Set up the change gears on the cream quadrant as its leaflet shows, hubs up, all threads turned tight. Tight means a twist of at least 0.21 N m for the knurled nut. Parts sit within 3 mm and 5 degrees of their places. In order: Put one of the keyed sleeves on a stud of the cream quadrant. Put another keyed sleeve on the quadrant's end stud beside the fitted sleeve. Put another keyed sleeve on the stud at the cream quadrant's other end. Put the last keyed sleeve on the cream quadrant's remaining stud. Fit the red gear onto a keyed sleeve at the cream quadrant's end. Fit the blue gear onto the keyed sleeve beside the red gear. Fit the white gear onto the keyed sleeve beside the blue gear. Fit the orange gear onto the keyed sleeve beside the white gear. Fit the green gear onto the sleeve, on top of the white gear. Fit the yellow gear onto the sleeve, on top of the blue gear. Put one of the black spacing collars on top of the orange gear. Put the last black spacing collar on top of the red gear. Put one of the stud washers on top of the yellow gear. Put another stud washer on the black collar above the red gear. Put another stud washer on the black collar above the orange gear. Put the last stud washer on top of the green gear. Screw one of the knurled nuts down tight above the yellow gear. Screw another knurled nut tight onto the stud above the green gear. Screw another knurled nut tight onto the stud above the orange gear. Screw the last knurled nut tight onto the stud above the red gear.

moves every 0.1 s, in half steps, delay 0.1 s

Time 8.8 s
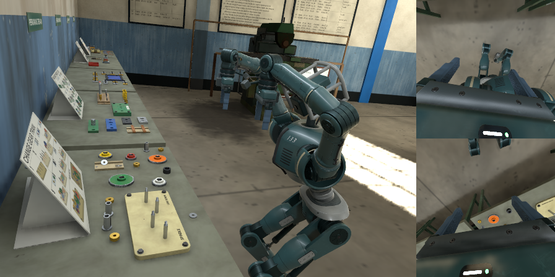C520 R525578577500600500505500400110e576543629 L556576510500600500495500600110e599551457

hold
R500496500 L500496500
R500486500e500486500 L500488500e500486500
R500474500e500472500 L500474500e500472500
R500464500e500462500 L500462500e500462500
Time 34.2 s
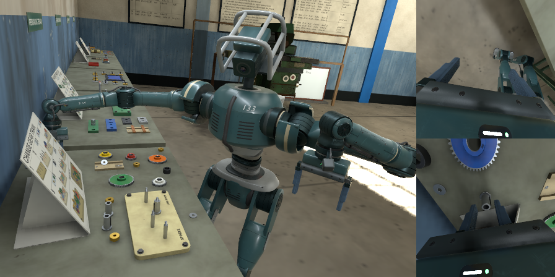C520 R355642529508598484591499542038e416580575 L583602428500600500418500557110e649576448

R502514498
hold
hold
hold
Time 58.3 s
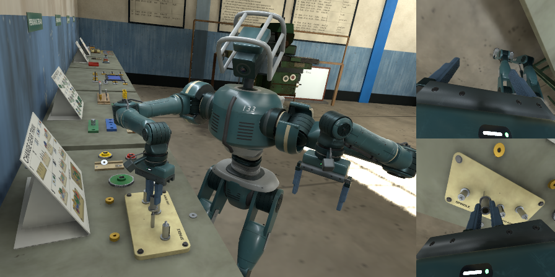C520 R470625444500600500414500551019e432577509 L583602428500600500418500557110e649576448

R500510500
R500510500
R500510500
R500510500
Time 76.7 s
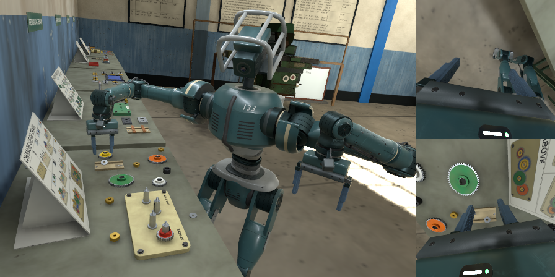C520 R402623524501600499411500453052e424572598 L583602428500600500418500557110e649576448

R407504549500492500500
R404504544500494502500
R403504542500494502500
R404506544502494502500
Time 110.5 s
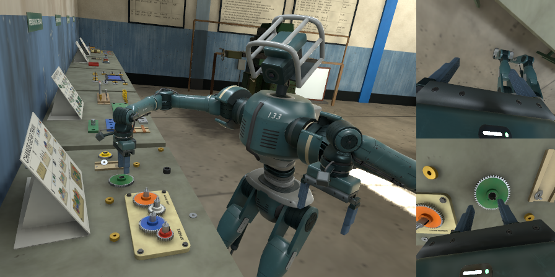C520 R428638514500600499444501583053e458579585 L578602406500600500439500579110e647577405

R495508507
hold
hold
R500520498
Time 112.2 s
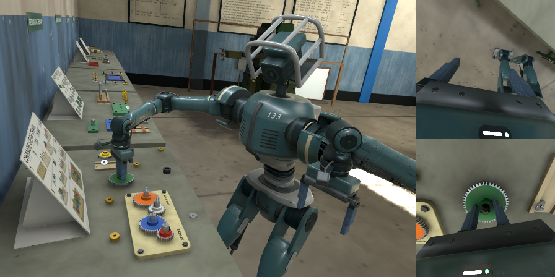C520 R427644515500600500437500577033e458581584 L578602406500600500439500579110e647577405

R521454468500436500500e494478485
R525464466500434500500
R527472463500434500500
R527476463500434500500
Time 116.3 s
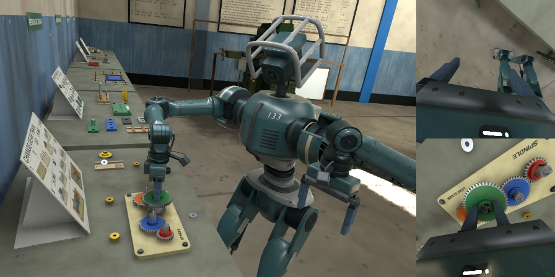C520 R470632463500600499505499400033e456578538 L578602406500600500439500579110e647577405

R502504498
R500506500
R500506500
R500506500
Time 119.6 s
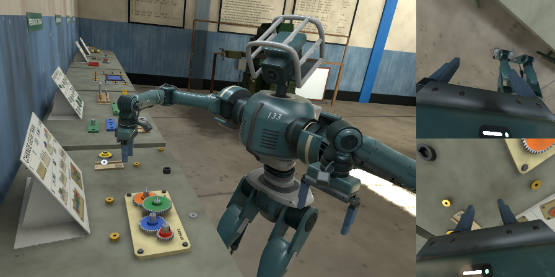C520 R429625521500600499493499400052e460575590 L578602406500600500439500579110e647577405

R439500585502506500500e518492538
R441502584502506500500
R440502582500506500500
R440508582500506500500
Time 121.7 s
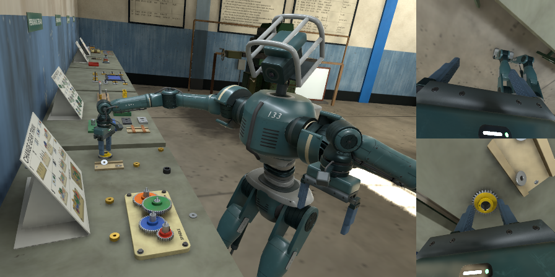C520 R392648571500600499481499402052e463580595 L578602406500600500439500579110e647576405

hold
R500500500
R500500500500500502469
hold
hold
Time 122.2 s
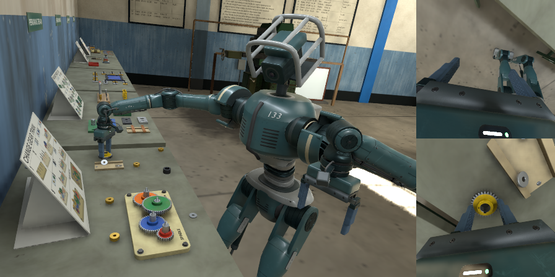C520 R392649571500600499481499402047e463580596 L578602406500600500439500579110e647576405

hold
hold
hold
R500496500
R500478500500502500500
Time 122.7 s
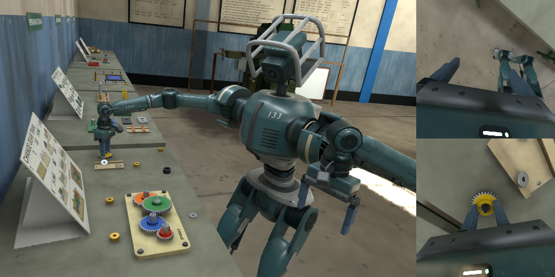C520 R392649571499600499481499402034e463580596 L578602406500600500439500579110e647576405

R503458495500504500500
R521448468500508500500
R537450439500514500500e504476514
R546462422500518498500
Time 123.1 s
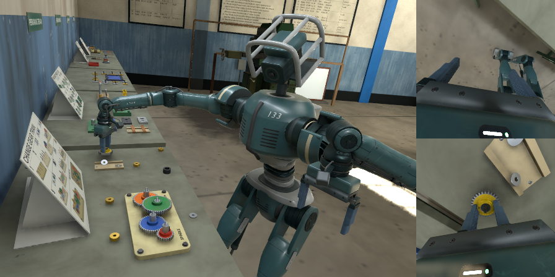C520 R395640566499600499477499403034e464577598 L578602406500600500439500579110e647576405

R553472413500520498500
R556478410500520500500
R555478412500522500500
R555480412498522498500
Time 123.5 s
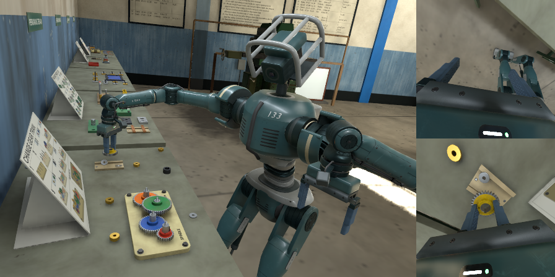C520 R407634547499600500462500408034e464575597 L578602406500600500439500579110e647576405

R555480410498522498500
R555478410500524500500
R554478408500524500500
R555480410500524500500
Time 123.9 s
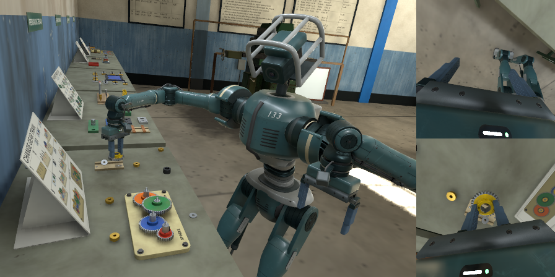C520 R419630528499600500446499416034e460575590 L578602406500600500439500579110e647576405

R555480410500524500500
R555480410500526500500e479488443
R553480413498526500500
R555478412498524500500
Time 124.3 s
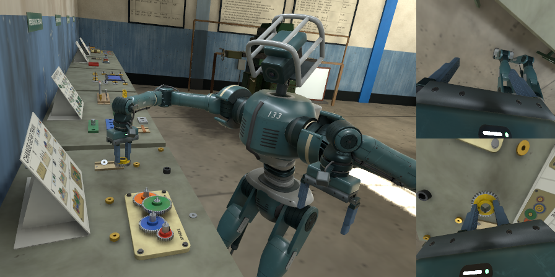C520 R430626510499600500433500426034e456574581 L578602406500600500439500579110e647576405

R555480412500522498500
R554486408500522498500
R552492409500522500500
R555496410500522500500
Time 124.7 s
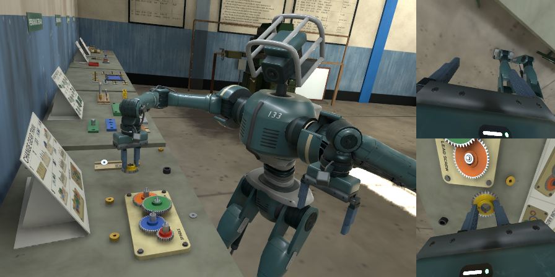C520 R442622490500600500421500439034e453573565 L578602406500600500439500579110e647576405

R556500410498522500500
R555504412498520500500
R555508412500516500500
R553508413500512500500
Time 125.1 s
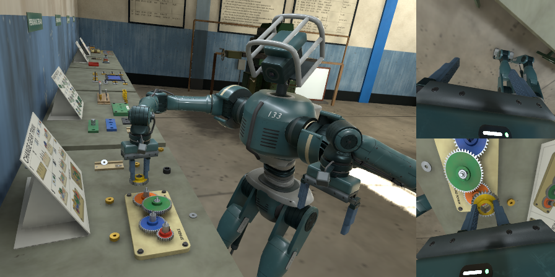C520 R456623468500600500411500454034e455574541 L578602406500600500439500579110e647576405

R548508421498508500500
R537506439
R524502460
R511500480
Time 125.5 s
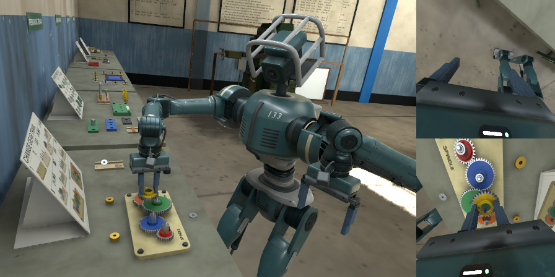C520 R465624453500600500409500459034e459574527 L578602406500600500439500579110e647576405

hold
R500498500
hold
R502498498
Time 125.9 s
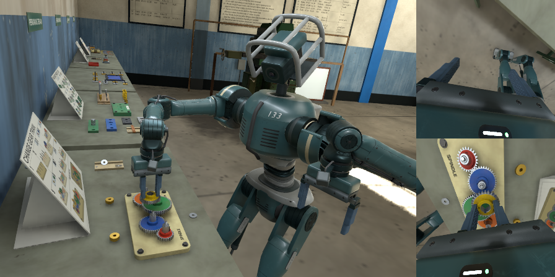C520 R466624451500600499409500458034e459575527 L578602406500600500439500579110e647576405

R509502482500502500500
R517506467
R519516465
R516526471500502500500
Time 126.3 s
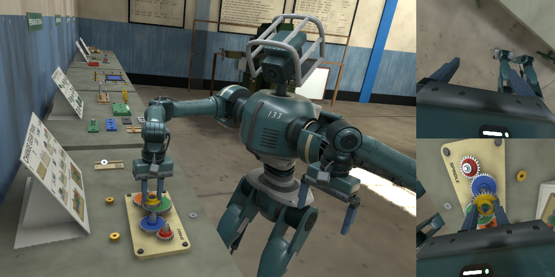C520 R469627445500600499409500459034e462575521 L578602405500600500439500579110e647576405

R508528485
R503522493
R500512500
hold
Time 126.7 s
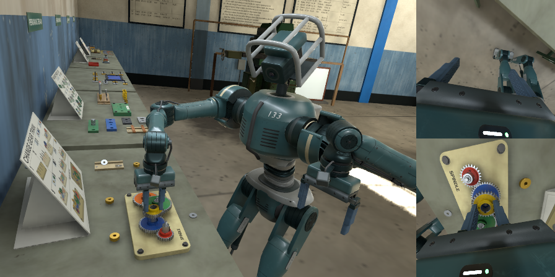C520 R470631443500600499408500460034e464578519 L578602406500600500439500579110e647576405

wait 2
R500500500
R500504500
R500508500500498502500
R500508500
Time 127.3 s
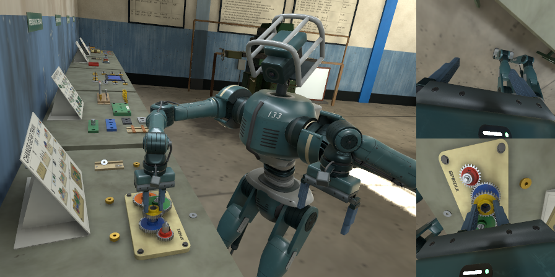C520 R470632443500600499408500460034e463578519 L578602406500600500439500579110e647576405

R502508500500500500500
R502508500
R500508500
R500508500
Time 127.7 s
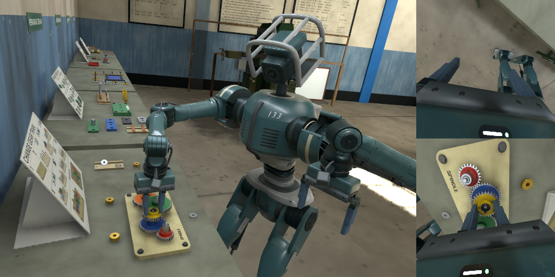C520 R470635443499600499409499460034e464579519 L578602406500600500439500579110e647576405

R500508500
R500508500
R500508500
R500508500
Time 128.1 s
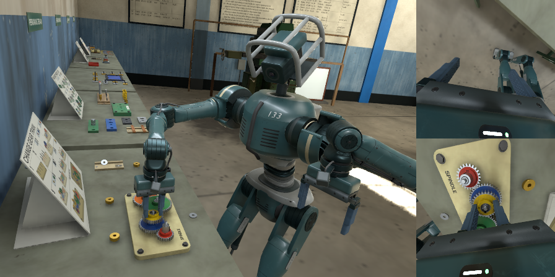C520 R470637443499600499409499460034e464580519 L578602406500600500439500579110e647576405

R500506500
hold
hold
R500500500500500500511
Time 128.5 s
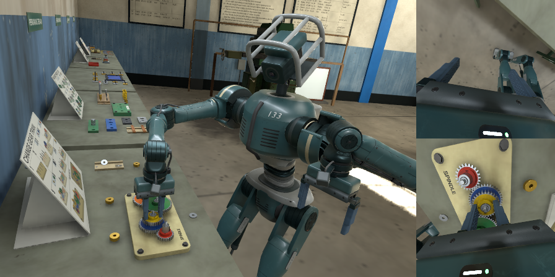C520 R470638443499600499409499460034e464581519 L578602406500600500439500579110e647576405

hold
hold
hold
R500490500
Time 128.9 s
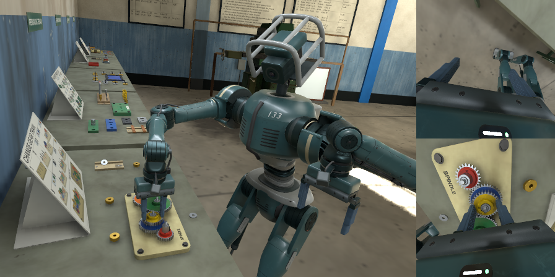C520 R470638443499600499409499460045e464581519 L578602406500600500439500579110e647576405

R500468500
R500452512500500500508
R499446535
R498456561500502500500
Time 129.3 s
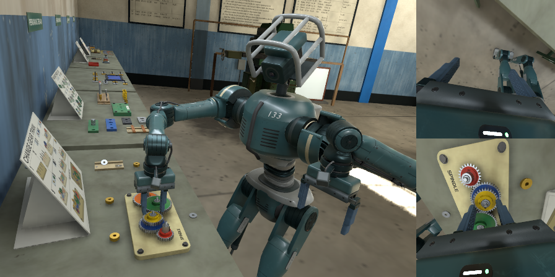C520 R470630445499600499409499460052e462576522 L578602405500600500439500579110e647576405

R498478587
R500496601500502500500
R499502608
R499504608502502498500
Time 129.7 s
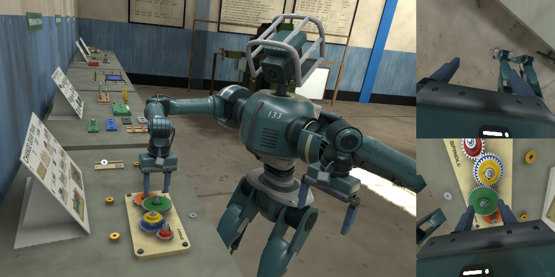C520 R470626461499600499408498461053e456576536 L578602406500600500439500579110e647576405

R499506608502504498500e488498601
R499506608
R499506608502502500500
R499506606502502500500
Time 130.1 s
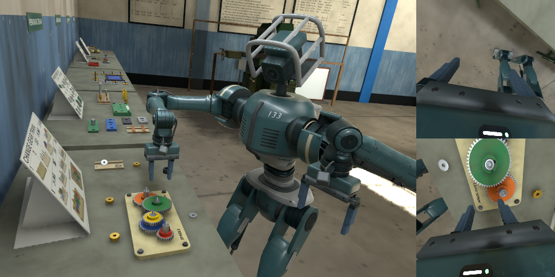C520 R469627488499600499407498463053e453576566 L578602406500600500439500579110e647576405

R499508608502504498500
R499512606
R499518606502502500500
R501524605502502500500
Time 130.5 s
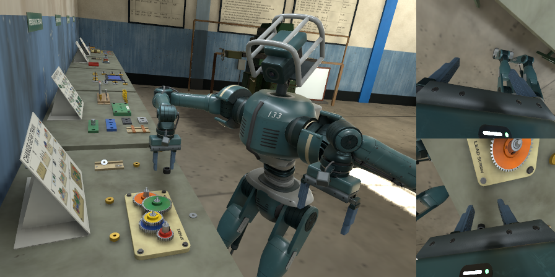C520 R469629511499600499406499465053e460576590 L578602406500600500439500579110e647576405

R500530601
R499532597502502500500
R498534591
R498530577500502500500
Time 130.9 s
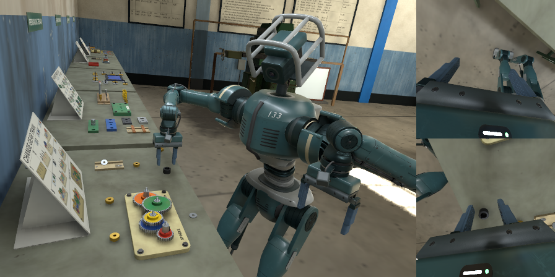C520 R469635534499600499406499466053e474575611 L578602406500600500439500579110e647576405

R499520557
R499512535
hold
hold
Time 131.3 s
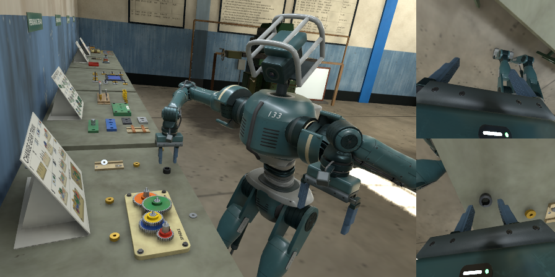C520 R468639544499600499406499467053e482573618 L578602406500600500439500579110e647576405

hold
hold
R500500500
R500504500
R500520500500500498500
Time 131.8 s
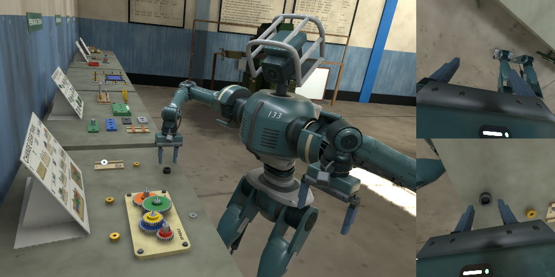C520 R468639544499600499406499467053e482573618 L578602406500600500439500579110e647576405

R500538502
R500542502
R500532500
R500518500
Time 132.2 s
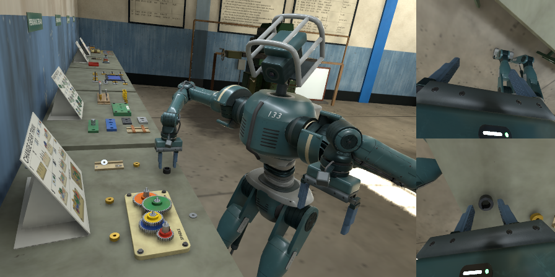C520 R468647545500600499406500467053e480574617 L578602406500600500439500579110e647576405

hold
hold
R500500500500500500469
hold
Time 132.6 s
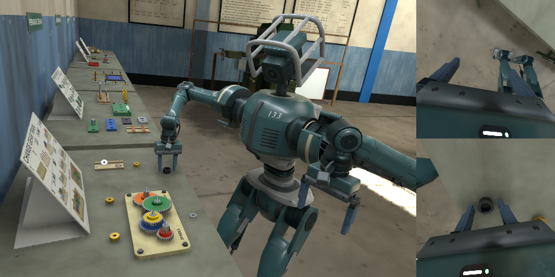C520 R468648545500600499406500467052e480574617 L578602406500600500439500579110e647576405

hold
hold
hold
hold
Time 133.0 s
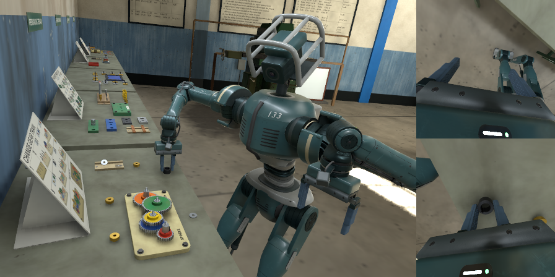C520 R468649545500600499406500467033e480574617 L578602406500600500439500579110e647576405

R500496500
R500478500
R499458496
R491438481
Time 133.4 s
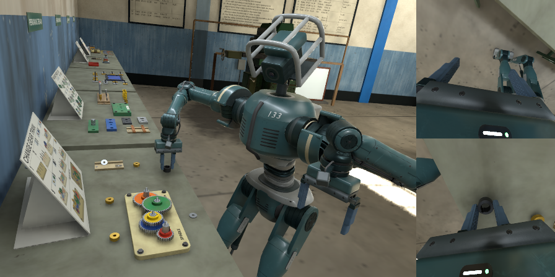C520 R468645544500600499406500467033e481573617 L578602406500600500439500579110e647576405

R482424462
R476426451
R474434450
R479450459
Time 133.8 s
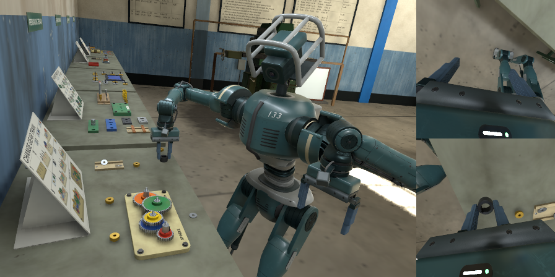C520 R463628535500600499406500467033e473574610 L578602406500600500439500579110e647576405

R485468470e473494472
R492484485e485492484
hold
hold
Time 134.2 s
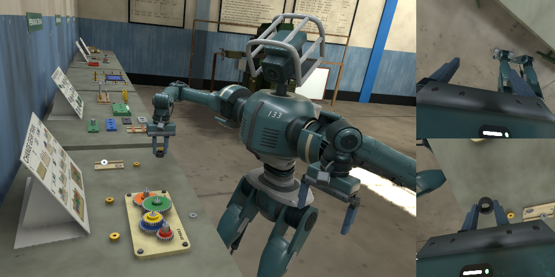C520 R461623531500600499406500467033e470573606 L578602406500600500439500579110e647576405

hold
hold
B499497505
B497493514
R500500500 B495488524
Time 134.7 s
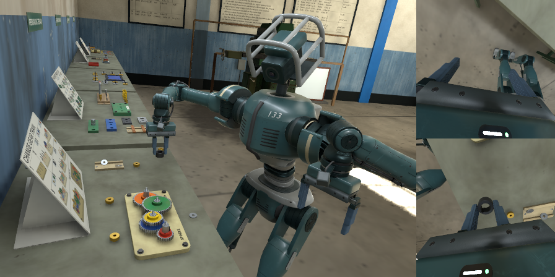C520 R461623530500600499406500466033e468573606 L579602406500600500438500578110e649576408

B494484534
B492480542
B491475551
B490472558
